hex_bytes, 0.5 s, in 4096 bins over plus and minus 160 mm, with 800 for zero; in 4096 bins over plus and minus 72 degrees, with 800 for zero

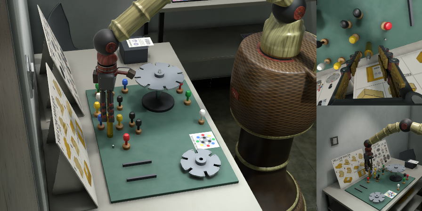R -130 1021 1328, 1 100 0, -3 0 -100, 47. Base. Camera 1146, 3 60 80, 100 -4 0

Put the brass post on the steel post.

80C7F792B8037FA800E43800800800
